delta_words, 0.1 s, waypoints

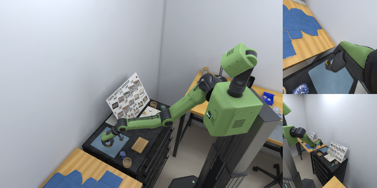R -207 1169 811, 0 100 0, -100 0 -3, 5, tips 15 32 124, 16 59 125, 6 45 63, -10 42 56. Base. Camera 2147, 1 66 76, 100 -2 0

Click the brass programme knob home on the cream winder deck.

R down 1 tipaway 0 close 5t501516495i502486495m500499501r500500500 B500500494
